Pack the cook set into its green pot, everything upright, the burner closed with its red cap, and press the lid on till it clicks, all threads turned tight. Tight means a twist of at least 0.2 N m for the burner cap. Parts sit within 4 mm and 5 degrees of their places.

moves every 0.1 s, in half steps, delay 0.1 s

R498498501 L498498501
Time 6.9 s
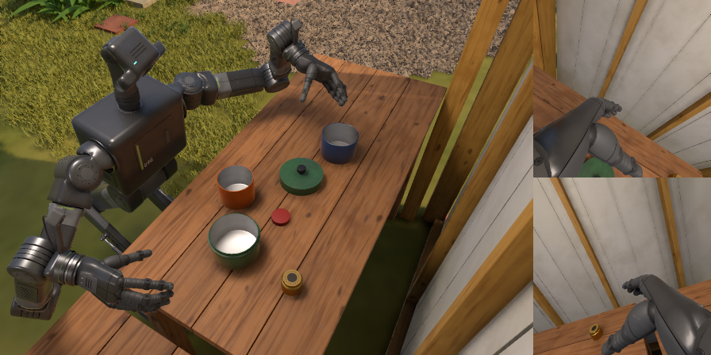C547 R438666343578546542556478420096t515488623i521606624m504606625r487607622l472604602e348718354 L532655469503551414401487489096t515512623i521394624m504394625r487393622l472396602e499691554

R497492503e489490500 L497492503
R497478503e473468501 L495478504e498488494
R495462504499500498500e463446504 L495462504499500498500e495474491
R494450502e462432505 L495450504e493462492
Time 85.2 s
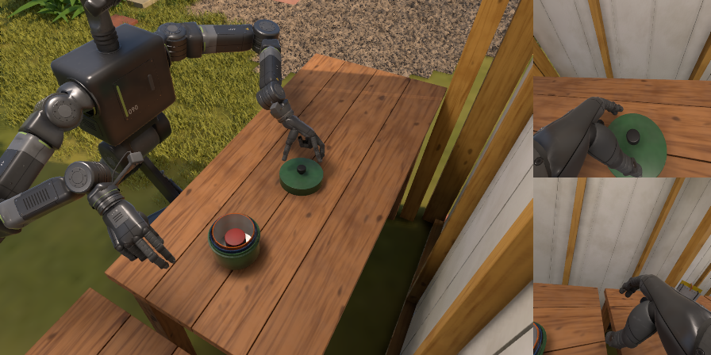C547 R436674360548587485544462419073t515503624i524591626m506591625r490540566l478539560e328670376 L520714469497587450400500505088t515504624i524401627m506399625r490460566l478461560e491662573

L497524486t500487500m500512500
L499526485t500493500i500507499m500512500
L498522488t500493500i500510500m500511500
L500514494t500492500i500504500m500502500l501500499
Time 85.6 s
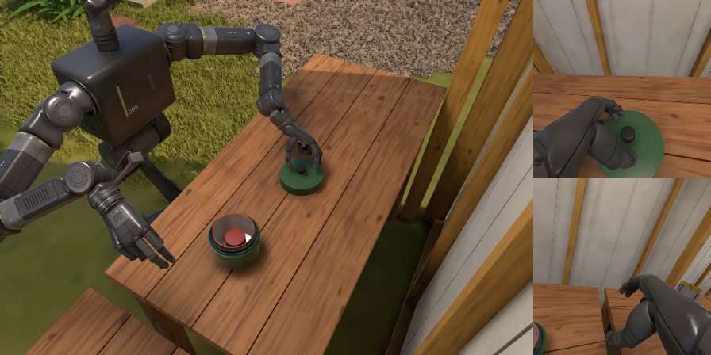C547 R436675360548587485544462419073t515503624i524591626m506591625r490540566l478539560e328671376 L520718466497587450400500505066t515492624i524411625m506413625r490460566l478461560e491665570

L499506498t500498500i500501500m500501500
Li500501500m500501500
Lt500492499i500507500m500507499r500500499l500500499
Lt500501500i500502500m500501500r500501500l500500501
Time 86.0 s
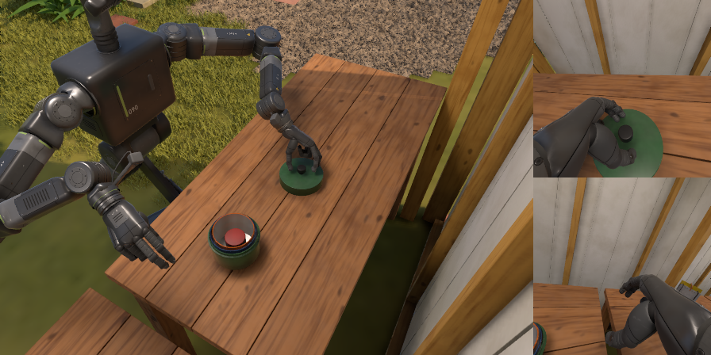C547 R436674360548587485544462419073t515503624i524591626m506591625r490540566l478539560e328671376 L520720466497587450400500505058t515489624i524415625m506416625r490459566l479461559e492666569

Lt500496500i500505500m500505500
Lt500497501i500505500m500504501r500500501l500500501
Lt500496500i500505500
Lt500496500i500505500m500505500
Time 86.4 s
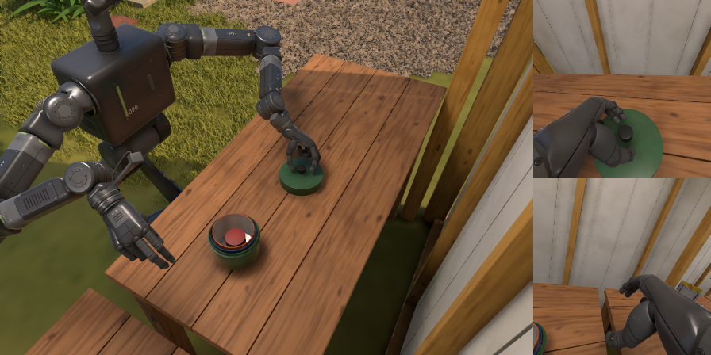C547 R436675360548587485544462419073t515503624i524591626m506591625r490540566l478539560e328671376 L520720465497587450400500505047t515483625i524422625m506422625r490460566l479461560e492666569

Lt500496500i500505500m500505500
Li500505500m500506500
Lt500496500i500505500m500505500
Lt500496500i500505500m500505500
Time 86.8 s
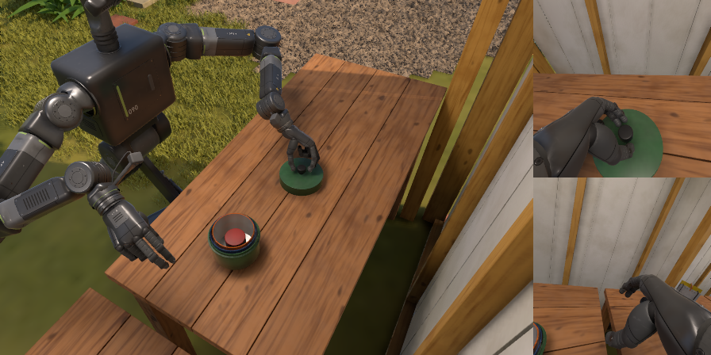C547 R436675360548587485544462419073t515503624i524591626m506591625r490540566l478539560e328671376 L520720466497587450400500505037t515479625i524427625m506428626r490460566l479461560e492666569

Lt500496500i500505500m500506500
Lt500496500i500505500m500505500
Lt500495500i500505500m500506500
Lt500495500i500505500m500506500
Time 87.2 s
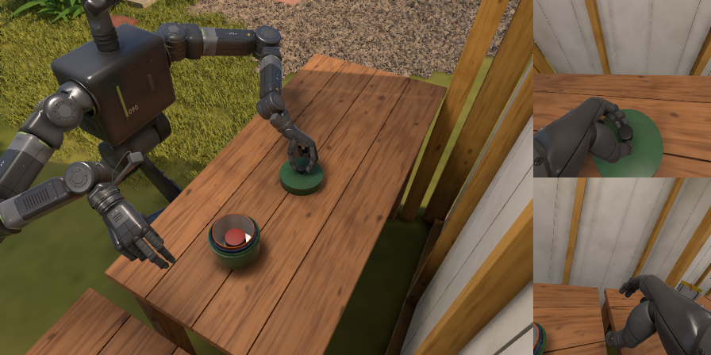C547 R436675360548587485544462419073t515503624i524591626m506591625r490540566l478539560e328671376 L520720466497587450400500505026t515475625i524434625m506434626r490460566l479461560e492666569

Lt499500500i500506500m500501500
Lt500490498i499504499m500505498r500500499l500500499
Lt502479494i498508497m499509496r500500497l501500497
Lt503469489i498512495m499514494
Li498513495r500500497
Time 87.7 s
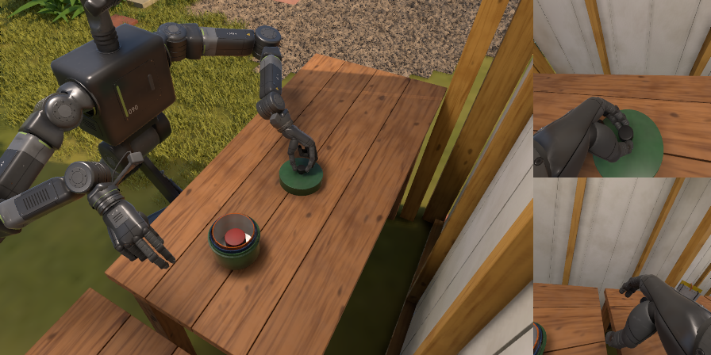C547 R436675360548587485544462419073t515503624i524591626m506591625r490540566l478539560e328671376 L520720465497587450400500505023t515474625i524436626m506436626r490460565l479461559e492666569

L501496502t503471489i498515495m500515493r500500497l501500497
L497490499
L494480494r500500497
L486466484r500500497l500500498
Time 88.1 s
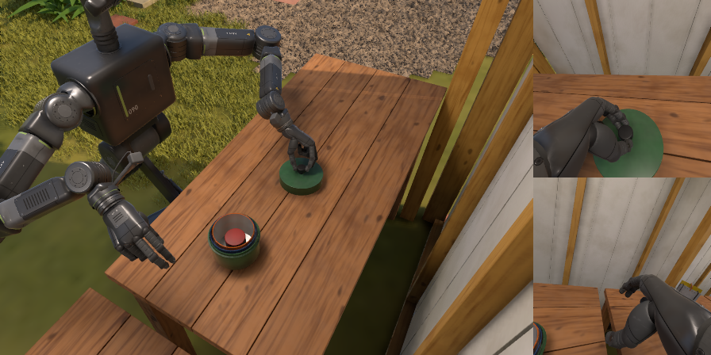C547 R436675360548587485544462419073t515503624i524591626m506591625r490540566l478539560e328671376 L519719465497587450400500505021t515472624i524436625m507436625r490460561l479461555e492666569

L477456472e510482475
L468448456r500499497l500500498e515480457
L456442441e517482439
L446440430e516486425
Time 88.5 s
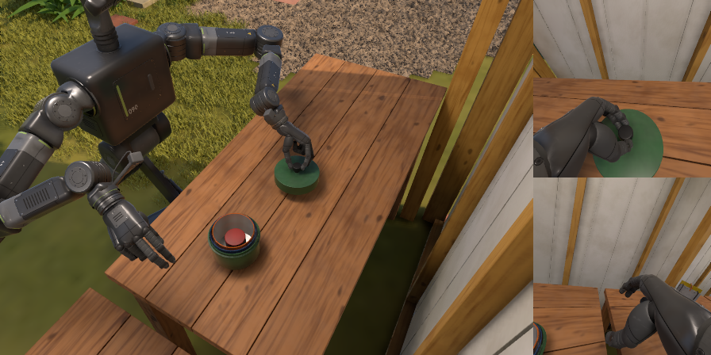C547 R436674360548587485544462419073t515503624i524591626m506591625r490540566l478539560e328670376 L514710458497587450400500505021t515472624i524436625m507436625r490460558l479461553e494663564

L443442427r500499499l500499499e513484417
L442442425e509480410
L442440425e504476403
L442440425r499499499l500499499e499474405
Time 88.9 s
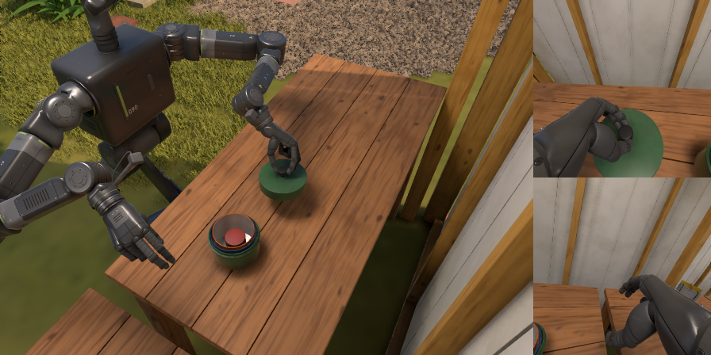C547 R436675360548587485544462419073t515503624i524591626m506591625r490540566l478539560e328670376 L502698442497587450400500505021t515472624i524436625m507436625r490459557l479460552e496660547

L440442426e492474403
L442440425e485470403
L442446425r500498499l500499499e480470405
L442452425e474472407
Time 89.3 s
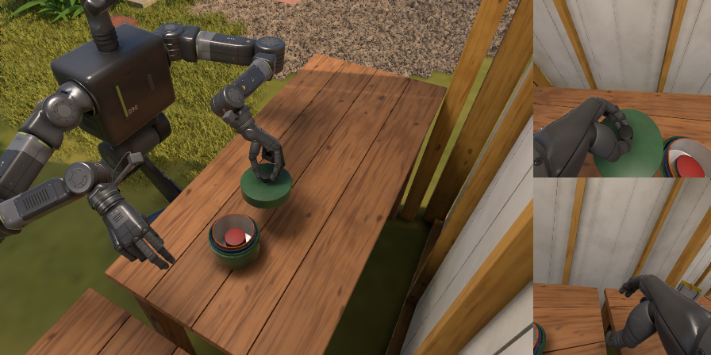C547 R436675359548587485544462419073t515503624i524591626m506591625r490540566l478539560e328670376 L490686426497587450400500505021t515472624i524436625m507436625r490458556l478459551e495654527

L443468427e466482408
L444492431e465494419
L445514432e460504421
L451532439e461516431
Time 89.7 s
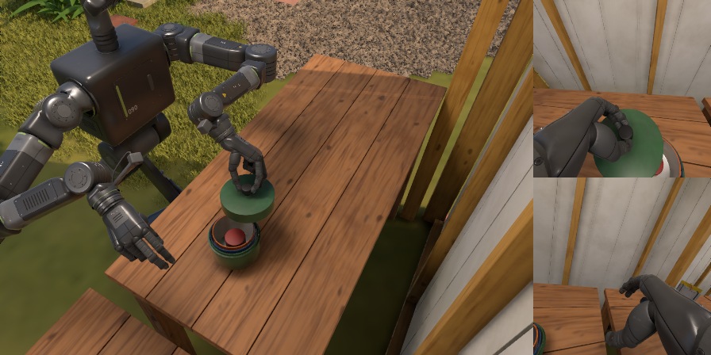C547 R436675359548587485544462419073t515503624i524591626m506591625r490540566l478539560e328670376 L478682410497587451400500505021t515472624i524436625m507436625r490457556l478458550e489650508

L459536449e463520443
L468540463e470522457
L479524476e477514470
L487516488e485508482
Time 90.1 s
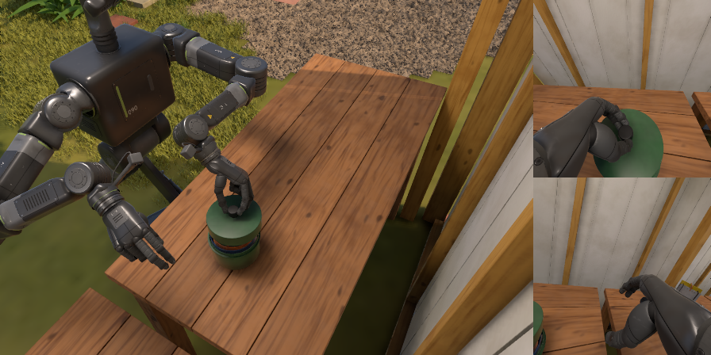C547 R436675359548587485544462419073t515503624i524591626m506591625r490540566l478539560e329671376 L470690399497587450400500505021t515472624i524436625m507436625r490457556l478458550e481653496

L494504496
hold
hold
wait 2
L499496504
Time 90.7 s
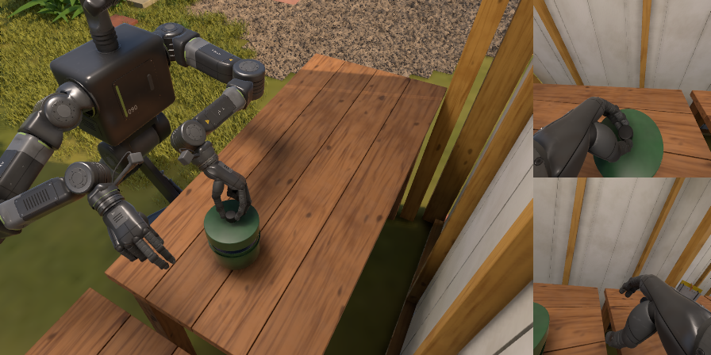C547 R436675360548587485544462419073t515503624i524591626m506591625r490540566l478539560e328670376 L469692397497587450400500505021t515472624i524436625m507436625r490457556l478458550e479655494

L500496506
hold
L499496504
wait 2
L499506503502498499500
L498518501
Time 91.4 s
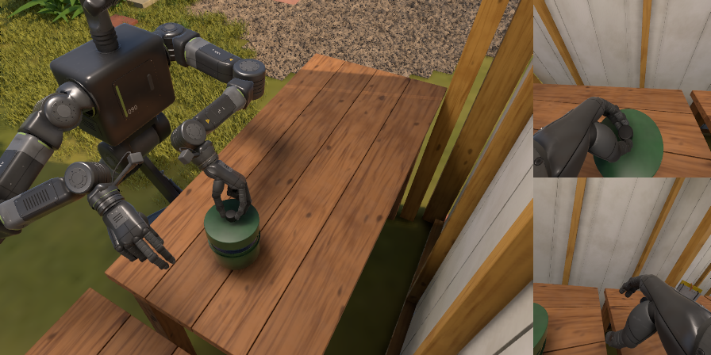C547 R436675360548587485544462419073t515503624i524591626m506591625r490540566l478539560e328670376 L469692398497587450400500505021t515472624i524436625m507436625r490457556l478458550e480654494

L498532501502500499500
L499538503
L499530504
L501518504
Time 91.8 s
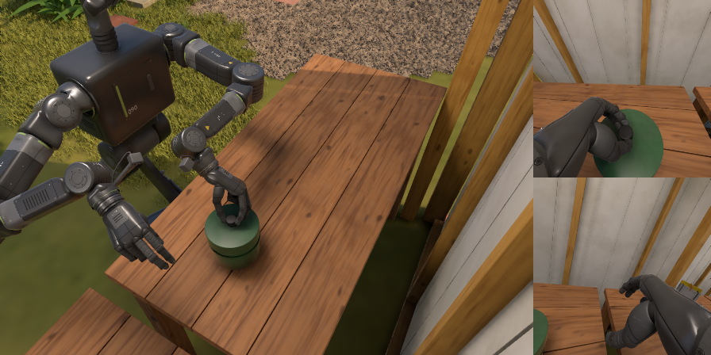C547 R436675359548587485544462419073t515503624i524591626m506591625r490540566l478539560e328670376 L469698397498587451400500505021t515472624i524436625m507436625r490457556l478458550e479658494

hold
L499500503
hold
hold
L499502503
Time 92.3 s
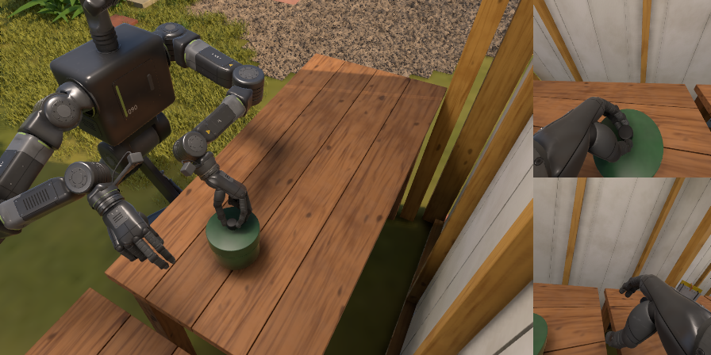C547 R436675360548587485544462419073t515503624i524591626m506591625r490540566l478539560e328670376 L469701398498587451400500505021t515472624i524436625m507436625r490457556l478458550e479660494

L499506503
L499512503
L499516503
L499520503
L501522502
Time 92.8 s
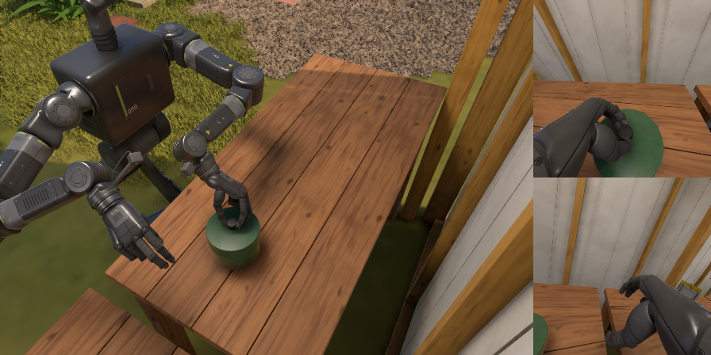C547 R436674360548586485544462419073t515503624i524591626m506591625r490540566l478539560e328670376 L469701398498587451400501505021t516472624i524436625m507436625r490457556l478458550e479660494

L501522502
hold
L498514501e495498493
L498506501
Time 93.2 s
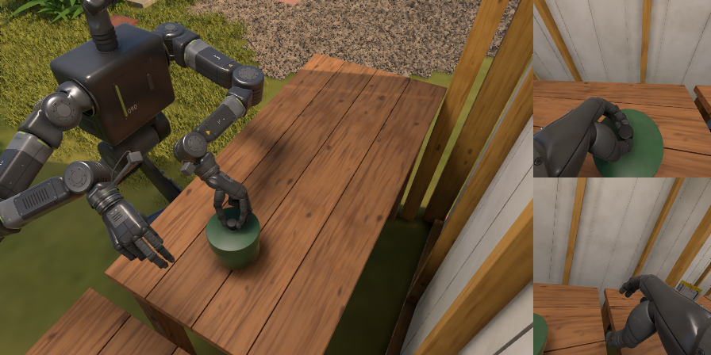C547 R435674360548586485544462419073t515503624i524591626m506591625r490540566l478539560e328670376 L469701398499587450400501505021t516472624i524436625m507436625r490457556l478458550e479661494

L500498500
L498494501
L498492501
hold
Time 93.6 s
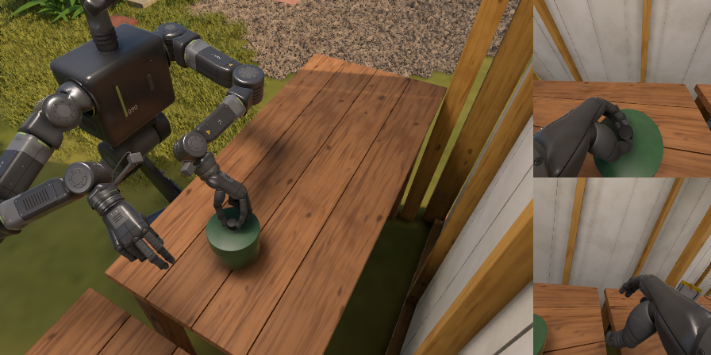C547 R436675359548587485544462419073t515503624i524591626m506591625r490540566l478539560e328670376 L469701398498587451400500505021t516472624i524436625m507436625r490457556l478458550e479659494

L499494503
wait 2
L499496503t502485496i499507498m499508497
Lt500501500i500501500m500501500
L499498503i500499500m500499500
L499498503t500501500i500498500m500498500
Lt500501500i500498500
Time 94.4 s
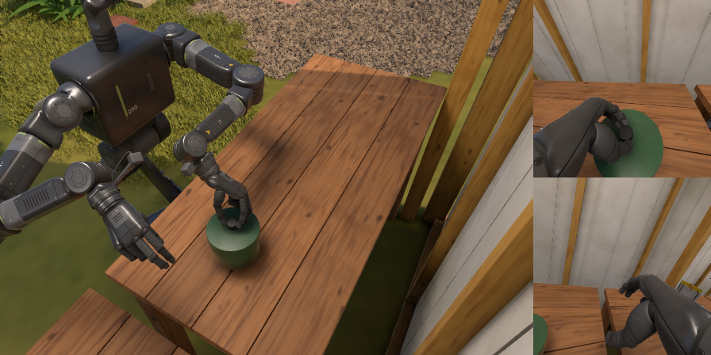C547 R436675360548587485544462419073t515503624i524591626m506591625r490540566l478539560e328670376 L469701397498587451400500505025t515474624i524435626m507434626r490457556l478458550e479659494

Lt500502500i500497500m500498500
Lt500507500i500492500m500492500r500502504l500501503
Lt500512500i500487500m500485499
L500490506t500516500i500484500m500483500r500502507l501502506
L501482510t500517500i500483500m500483500r500500504l501501503
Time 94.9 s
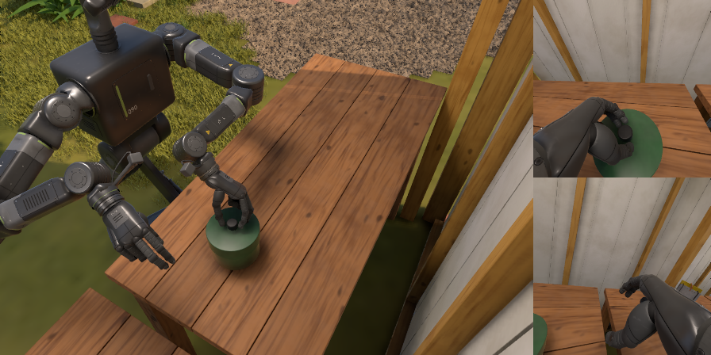C547 R436675359548587485544462419073t515503624i524591626m506591625r490540566l478539560e328670376 L469701397498587451400500505039t515480625i524426626m507426626r490458558l478459553e479659494

L502470518t500518500i500483500m500484500r500500504l501502504
L502462525t500514500i500486500m500487500r500500502l501501503
L507450533r500500502e517472517
L513438544r500500502l500500502e522464526
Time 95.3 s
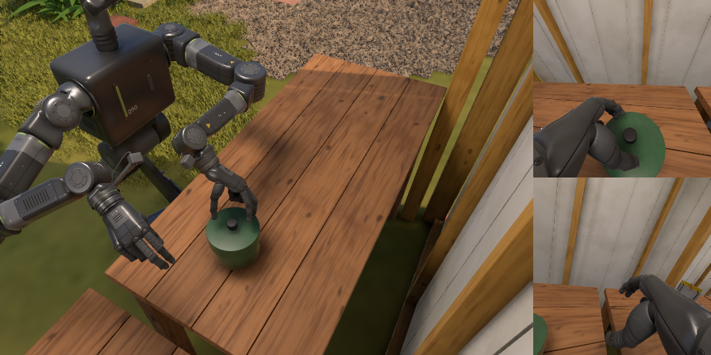C547 R436675359548587485544462419073t515503624i524591626m506591625r490540566l478539560e328670376 L469695400498587451400500505082t515502625i524405626m507405626r490459563l479461558e481657496

L521430554e529462541
L527430558r500501501
L528436556r500501501
L525444548
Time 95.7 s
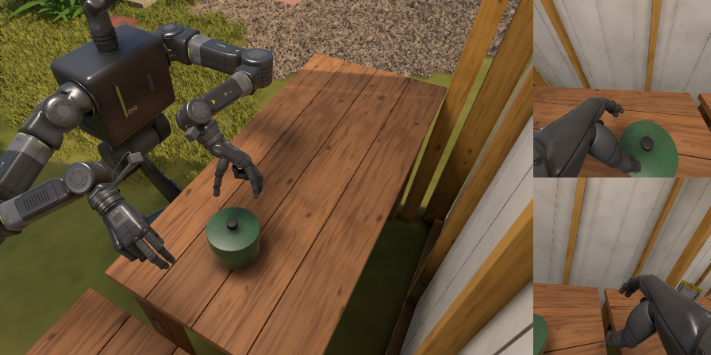C547 R436675360548587485544462419073t515503624i524591626m506591625r490540566l478539560e329671376 L473682410498587451400500504088t515505625i524402626m507402626r490459565l479461559e487650504

L516460535
L510474524
L504486511
hold
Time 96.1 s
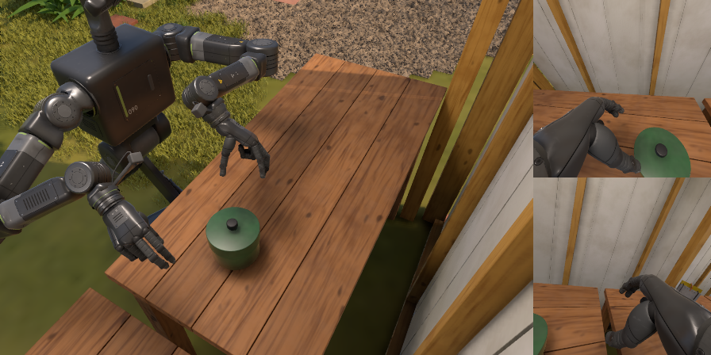C547 R436675360548587485544462419073t515503624i524591626m506591625r490540566l478539560e328671376 L477674418498587451400500505088t515505625i524402626m507402626r490460566l479461559e490646511

hold
hold
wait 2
L501500504
hold
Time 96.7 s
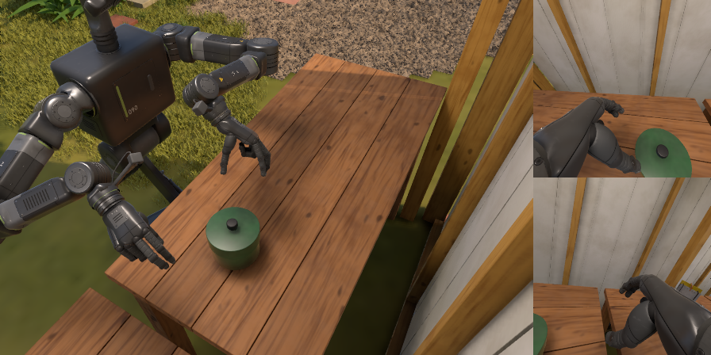C547 R436675360548587485544462419073t515503624i524591626m506591625r490540566l478539560e328671376 L478673418498587451400500505088t515505625i524402626m507402626r490460566l479461559e490646511

hold
hold
hold
hold
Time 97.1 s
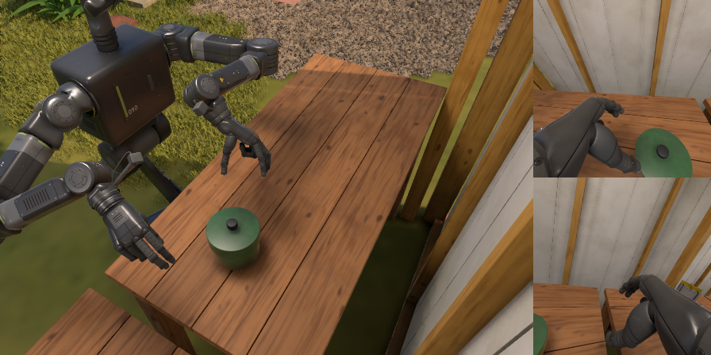C547 R436675360548587485544462419073t515503624i524591626m506591625r490540566l478539560e328671376 L478673418498587451400500505088t515505625i524402626m507402626r490460566l479461559e490646511

hold
hold
hold
hold
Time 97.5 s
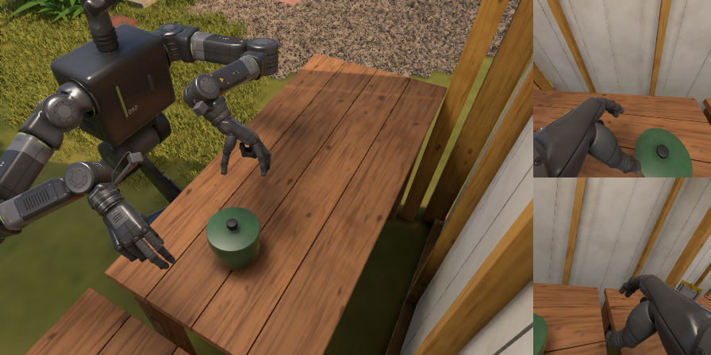C547 R436675360548587485544462419073t515503624i524591626m506591625r490540566l478539560e328671376 L478673418498587451400500505088t515505625i524402626m507402626r490460566l479461559e490646511

done
